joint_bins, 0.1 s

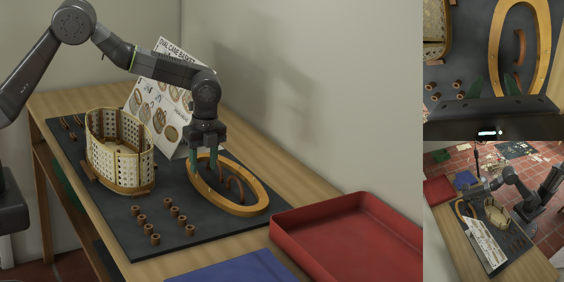R joints 25 51 56 0 73 -114, 604 -329 88, 0 0 -100, 100 -3 0, 48. Torso joints 372. Base. Camera -58 -1510 824, 45 78 -44, 87 -49 4

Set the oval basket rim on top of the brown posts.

128 129 129 128 126 128 110 128 128 128 128
